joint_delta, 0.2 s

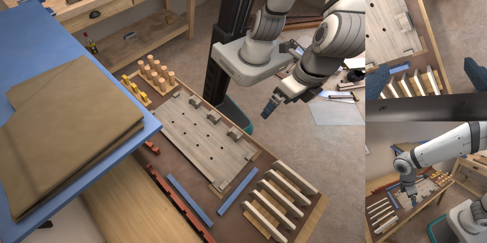R joints 39 9 111 0 60 -39, 400 -278 269, 0 0 -100, 1 100 0, 110. Torso joints 527. Base. Camera 504 -671 683, -43 24 -87, 50 87 -1

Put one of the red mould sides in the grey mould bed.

R500497502500500500500 B533496427
